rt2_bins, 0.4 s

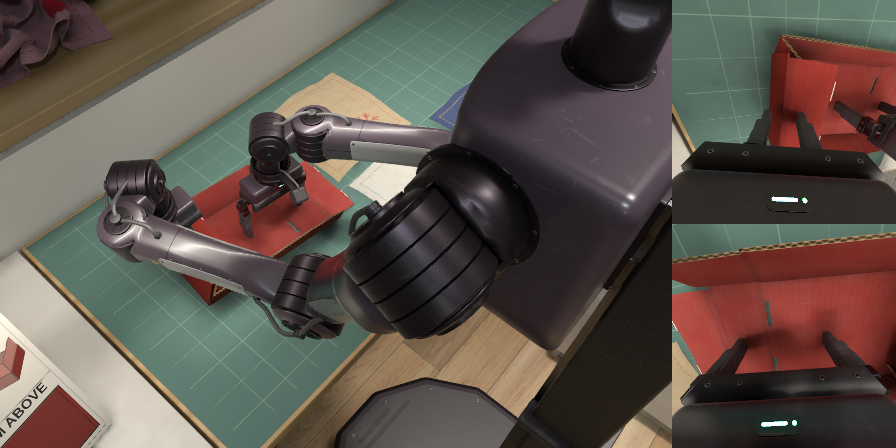R 506 -6 15, 3 0 -100, 11 99 0, 110. L 531 183 71, -1 -20 -98, -11 -97 20, 36. Base. Camera -75 503 979, 39 -47 -79, -75 -67 3

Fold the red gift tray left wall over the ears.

0 137 128 137 126 123 129 0 134 131 144 121 127 127 165 128 128 128
